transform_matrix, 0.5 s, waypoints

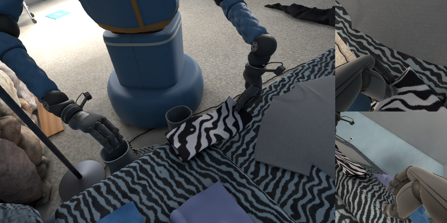R 618 82 358, 21 55 -81, 29 76 59, 31, tips 17 23 123, 26 70 125, 6 70 124, -15 70 121. L 374 452 298, 54 -55 -64, 45 -45 77, 1, tips 17 -36 124, 24 -54 126, 6 -54 125, -13 -48 121. Camera 923 374 826, -67 -24 -70, -22 97 -12
right matrix: -0.932 0.292 0.214 0.618 0.362 0.756 0.545 0.082 -0.002 0.586 -0.811 0.358; gripper: 0.031; thumb: 0.017 0.023 0.123; index: 0.026 0.070 0.125; middle: 0.006 0.070 0.124; ring: -0.015 0.070 0.121
left matrix: 0.711 0.452 0.539 0.374 0.703 -0.455 -0.546 0.452 -0.002 0.767 -0.641 0.298; gripper: 0.001; thumb: 0.017 -0.036 0.124; index: 0.024 -0.054 0.126; middle: 0.006 -0.054 0.125; ring: -0.013 -0.048 0.121

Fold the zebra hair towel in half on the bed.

right matrix: -0.932 0.292 0.213 0.618 0.361 0.756 0.546 0.081 -0.002 0.586 -0.810 0.358; thumb: 0.017 0.022 0.124; index: 0.026 0.071 0.125
left matrix: 0.711 0.452 0.539 0.326 0.704 -0.456 -0.545 0.501 -0.001 0.767 -0.642 0.273; gripper: 0.000; thumb: 0.019 -0.056 0.118; index: 0.023 -0.042 0.121; middle: 0.006 -0.048 0.122; ring: -0.012 -0.049 0.121
